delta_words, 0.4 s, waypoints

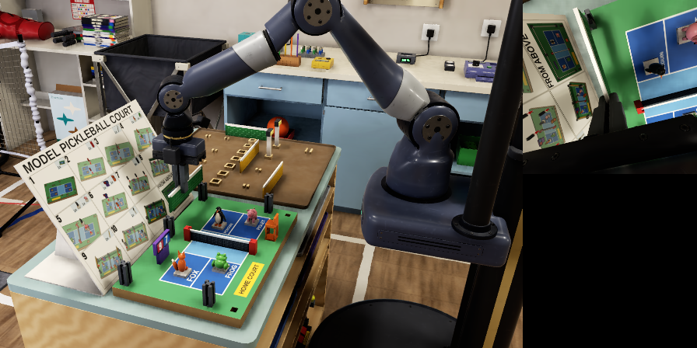R -179 538 1015, 0 100 0, 95 0 -32, 3. Base. Camera 656, 1 44 90, 100 -1 0

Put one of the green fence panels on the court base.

R left 2 down 3 near 1 tipaway 0 close 3
